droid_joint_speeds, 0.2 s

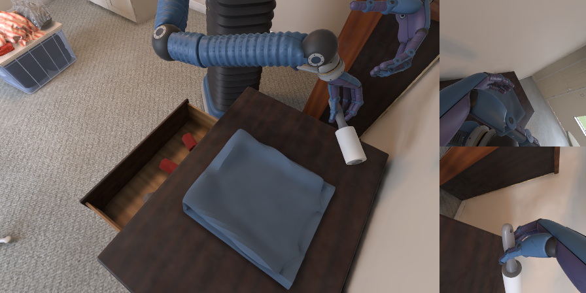R joints 76 17 -64 82 -105 64 126, 869 114 458, 49 5 -87, -18 98 -5, 21, tips 16 27 145, 24 61 142, 7 64 143, -10 58 137. L joints 134 35 -134 96 -12 2 -122, 877 49 736, 16 -98 -12, -89 -20 41, 116, tips 15 27 139, 23 -111 142, 6 -111 142, -11 -112 137. Torso joints 309. Camera 1244 -323 1007, -51 10 -85, 18 98 1

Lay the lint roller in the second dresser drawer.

[-0.02, 0.09, 0.02, 0.08, 0.02, 0.01, -0.02, 0.95, 0.000, 0.000, 0.000, 0.000, 0.000, 0.000, 0.000, 0.000, 0.000, 0.000, 0.000, 0.000, 0.00, 0.00, 0.00, 0.00, 0.00, 0.00, 0.00, 0.00, 0.000, 0.000, 0.000, 0.000, 0.000, 0.000, 0.000, 0.000, 0.000, 0.000, 0.000, 0.000, 0.000]
